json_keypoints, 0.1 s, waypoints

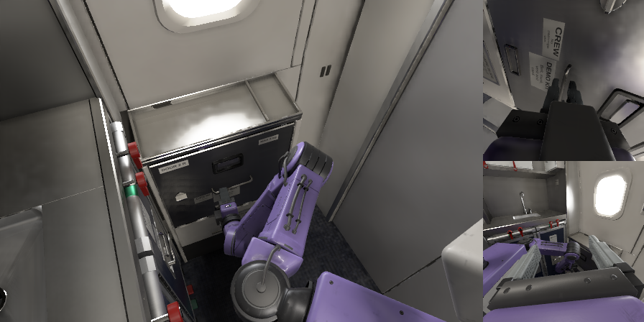R 364 -23 731, -18 98 -7, 97 19 15, 94. L 396 488 157, 74 58 -34, 24 24 94, 20. Camera -65 223 1131, 52 23 -83, 40 -91 0
{"right": {"points": [385.7, -140.3, 739.4, 309.0, -33.1, 722.7, 419.8, -11.9, 739.5]}, "left": {"points": [306.4, 419.0, 197.7, 400.3, 493.2, 175.9, 390.8, 483.5, 138.5]}}

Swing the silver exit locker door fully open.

{"right": {"points": [385.6, -139.9, 739.6, 308.9, -32.7, 722.8, 419.7, -11.5, 739.6]}, "left": {"points": [323.3, 429.1, 191.6, 417.5, 502.9, 169.2, 407.9, 493.0, 131.9]}}
